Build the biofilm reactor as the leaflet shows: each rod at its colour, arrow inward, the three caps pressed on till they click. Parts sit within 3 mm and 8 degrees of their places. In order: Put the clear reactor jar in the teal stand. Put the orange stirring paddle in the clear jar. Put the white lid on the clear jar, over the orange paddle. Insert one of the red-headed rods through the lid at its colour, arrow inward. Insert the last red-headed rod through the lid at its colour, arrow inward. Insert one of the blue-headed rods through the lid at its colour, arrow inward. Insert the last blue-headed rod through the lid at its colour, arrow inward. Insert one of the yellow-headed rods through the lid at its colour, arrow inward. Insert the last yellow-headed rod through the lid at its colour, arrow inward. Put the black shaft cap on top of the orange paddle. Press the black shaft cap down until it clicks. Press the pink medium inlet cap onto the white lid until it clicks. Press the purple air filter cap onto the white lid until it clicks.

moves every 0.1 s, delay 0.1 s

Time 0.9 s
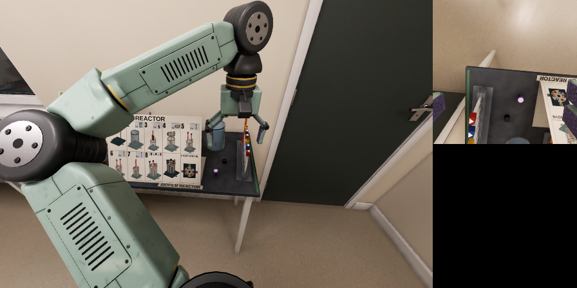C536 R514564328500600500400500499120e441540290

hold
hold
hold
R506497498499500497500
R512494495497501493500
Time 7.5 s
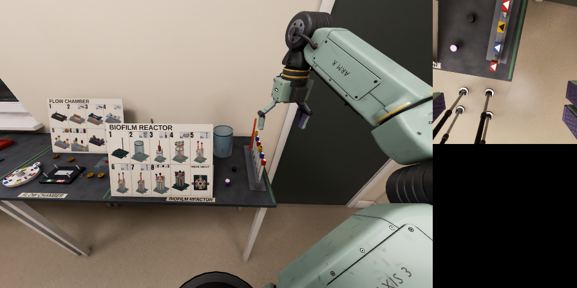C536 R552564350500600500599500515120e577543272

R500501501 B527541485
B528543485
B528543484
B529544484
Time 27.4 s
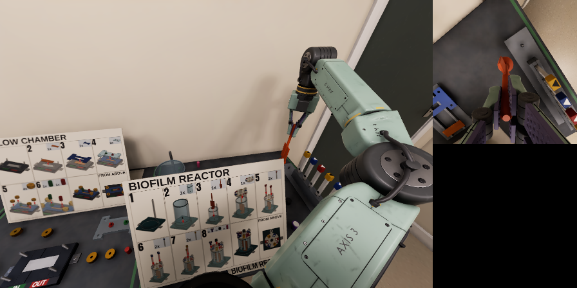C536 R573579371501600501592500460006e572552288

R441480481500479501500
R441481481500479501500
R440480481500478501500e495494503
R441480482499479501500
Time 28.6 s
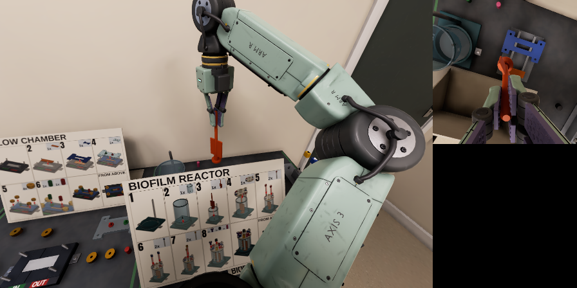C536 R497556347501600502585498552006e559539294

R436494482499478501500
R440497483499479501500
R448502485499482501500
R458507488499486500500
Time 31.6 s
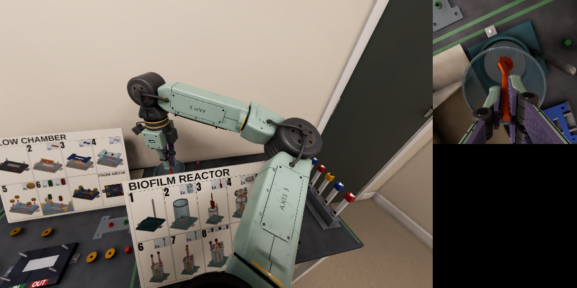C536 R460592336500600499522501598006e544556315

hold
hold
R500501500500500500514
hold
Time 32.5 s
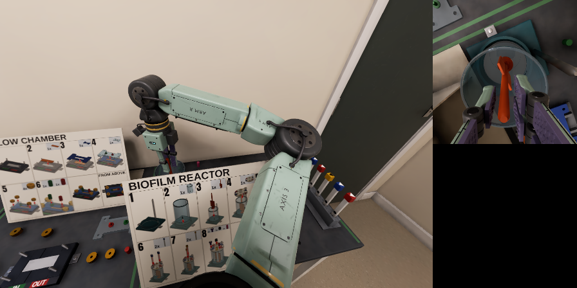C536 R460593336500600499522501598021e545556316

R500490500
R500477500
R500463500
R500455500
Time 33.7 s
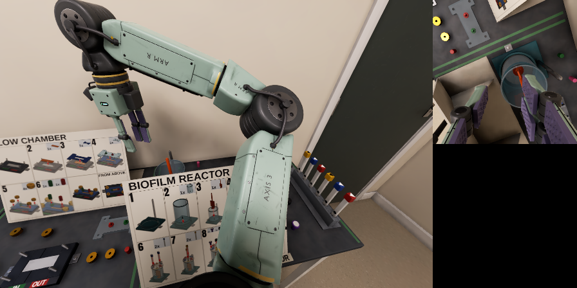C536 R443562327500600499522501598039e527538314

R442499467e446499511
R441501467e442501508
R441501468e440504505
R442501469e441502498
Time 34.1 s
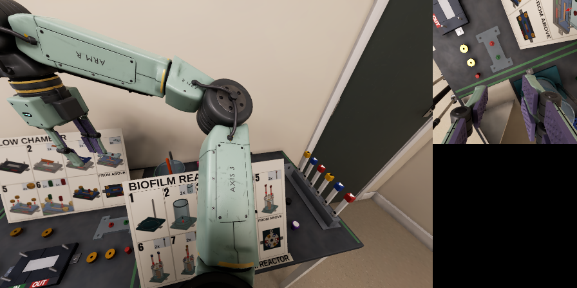C536 R418562313501600499522501598039e504536317

R442501468e443497490
R442501468501500501500e444496484
R443503469
R442508469
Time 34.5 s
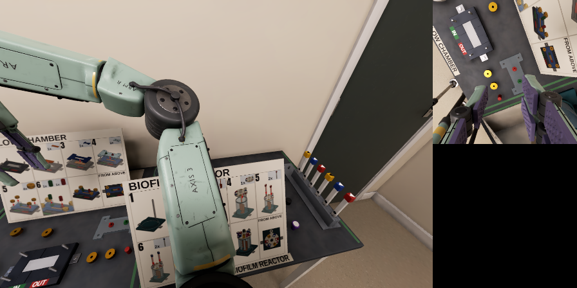C536 R394562299501600500522500598039e479535313

R442513469
R445520470
R446528471
R449535474
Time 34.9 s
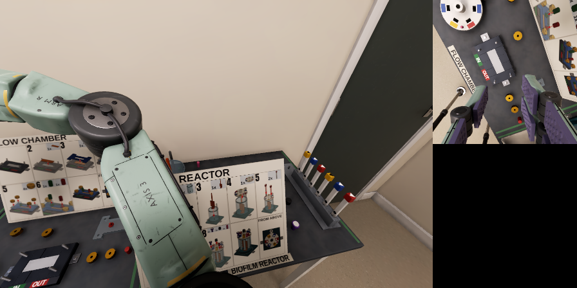C536 R370569285501600500522500598039e455537302

R452541476
R456546478
R459550479
R462552481
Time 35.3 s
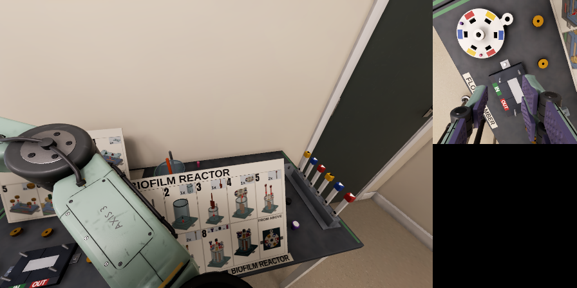C536 R350586274501600500522500598039e437547292

R464556482
R470554486
R477551489
R485541494
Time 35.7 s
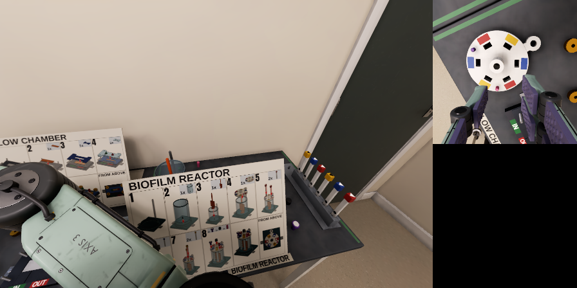C536 R336609266501600500522500598039e425559282

R493529498
R497516501
hold
R500501501
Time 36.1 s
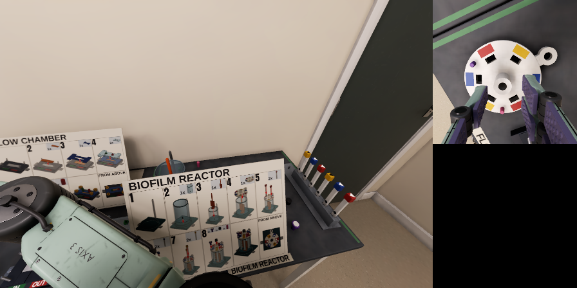C536 R333619265500600500522500598039e422566280

hold
R500500500
R500503499
R500509499
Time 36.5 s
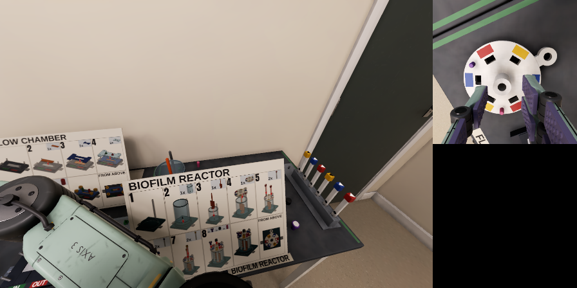C536 R333619265500600500522500598039e422566280

R500516499
R500523499e500506503
R500523499
R500516500
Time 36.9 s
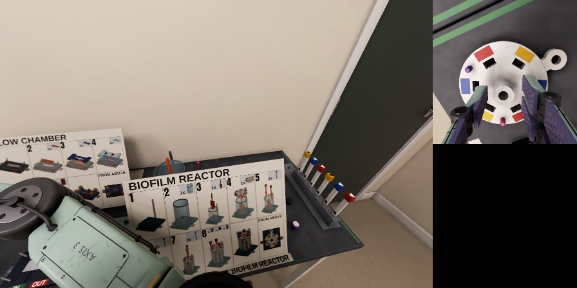C536 R333627265500600500522500598039e422568281

R500508499
hold
R500501500
R500500501500500500475
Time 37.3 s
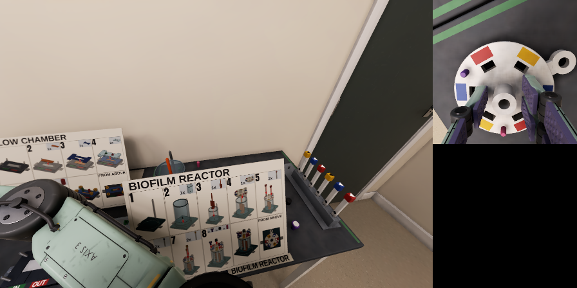C536 R333630265500600500522500598039e422570282

hold
R500501500
hold
hold
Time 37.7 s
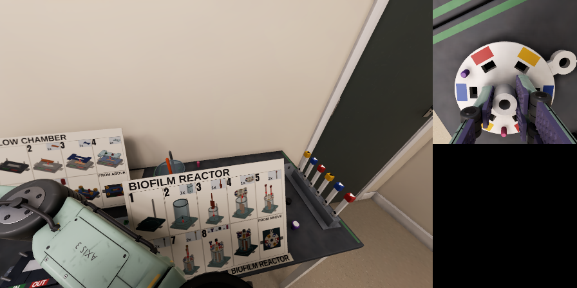C536 R333630265500600500522500598023e422570282

hold
hold
hold
R500493500
R500485500
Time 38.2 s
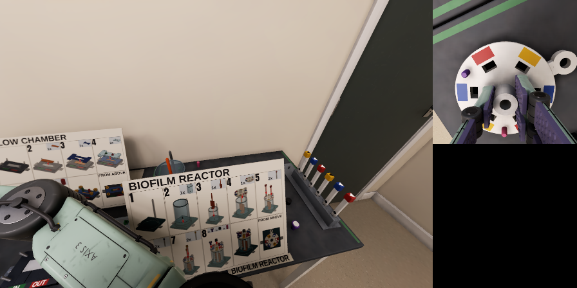C536 R333630265500600500522500598023e422570282

R500471500
R500460500
R502457501500501500500
R505460503
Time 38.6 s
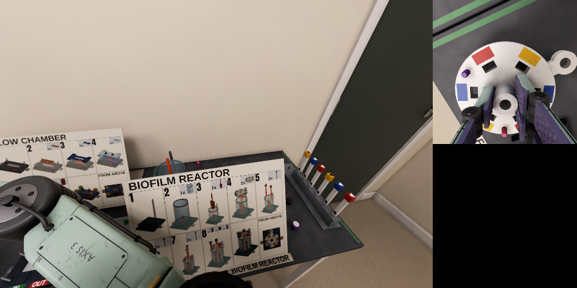C536 R333619265500600500522500598023e422565280

R513459511
R522454519500501500500
R530449526
R533451527500501499500
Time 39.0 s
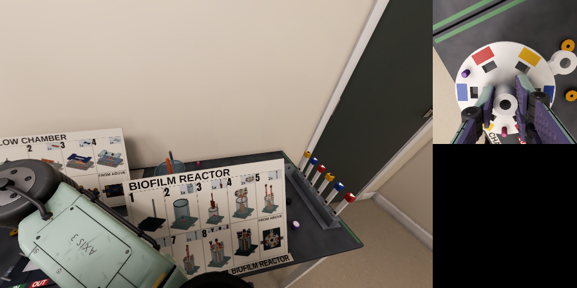C536 R339601269499600500523500597023e427556283

R535452530
R538453531500501499500
R541457531
R544462531500501499500
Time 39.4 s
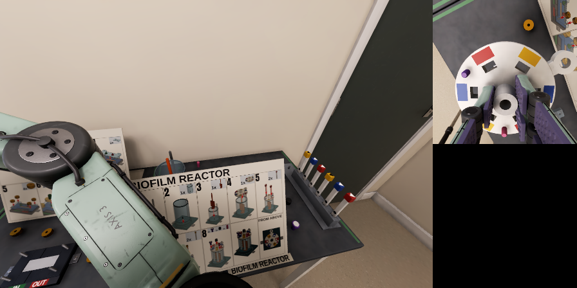C536 R354580282500600500525500597023e440544293

R548468532
R552474532500501499500e544491528
R556479531e549497530
R559486531499502499500
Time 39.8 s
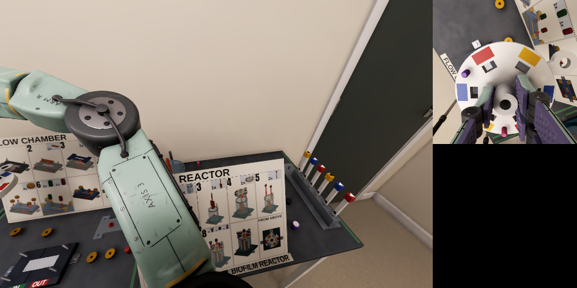C536 R373566295500600501526499597023e458537304

R560492529
R561496529
R560499527500501499500
R560500527
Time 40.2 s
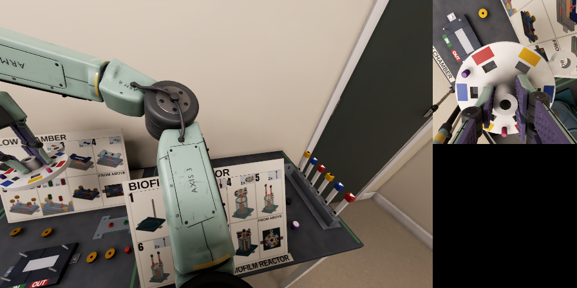C536 R399562308500600501527500596023e482536314

R561500527
R562500528499501500500
R562501528
R560502527499501499500e553508496
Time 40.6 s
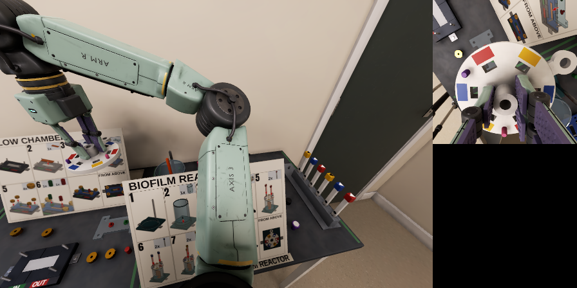C536 R425562320499600501529499596023e507538318

R561505527500501499500e553511494
R558510526500501499500
R549517522e543516493
R535521516500501500500e533512492
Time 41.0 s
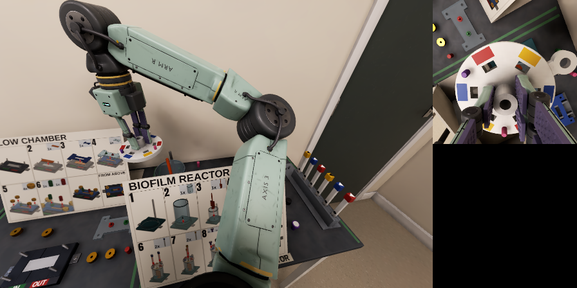C536 R450564331500600501530500595023e530544317

R520520509e522510495
R509516504
R502509502500500499500
hold
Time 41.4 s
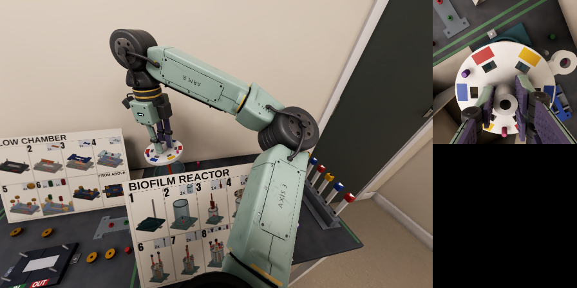C536 R460572336500600501531500595023e540549315

hold
hold
Re502496496
Re504487490
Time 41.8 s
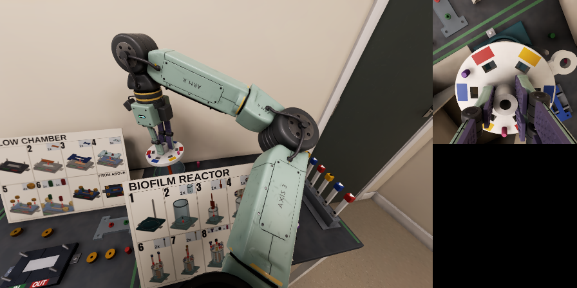C536 R460573336500600500531500595023e540549315

Re505480486
Re504482488
R500500500
hold
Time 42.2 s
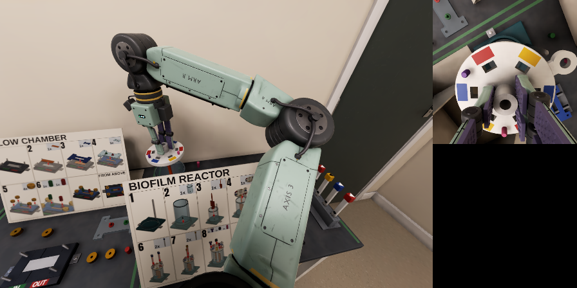C536 R460573336501600500531499595023e541543311

hold
hold
R499505499499500501500
R499510499
R500513500
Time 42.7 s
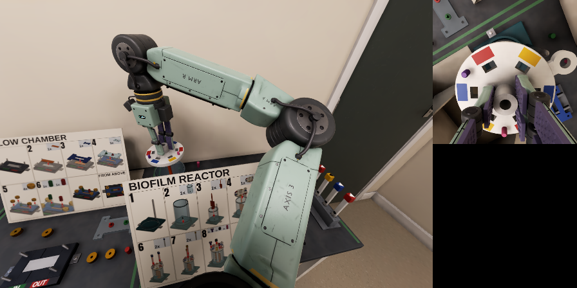C536 R460574336500600500531500595023e542543310

R500513500
R500513500
R500513500
R500512500
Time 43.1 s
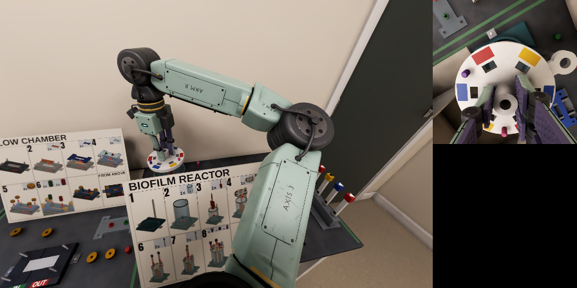C536 R460580336500600499531501595023e543545311

R500512500
R500512500
R500512500
R500512500
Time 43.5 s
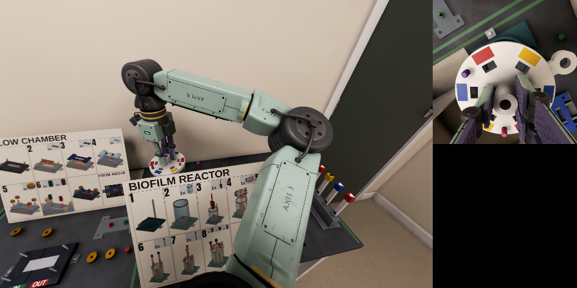C536 R460586336500600499531501595023e544548312

R500512500
R500511500
R500510500
hold
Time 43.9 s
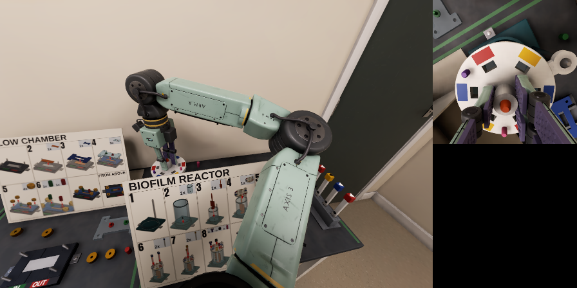C536 R460591336500600499531501595023e545550312

hold
R500500500
hold
R500501500500499500510
hold
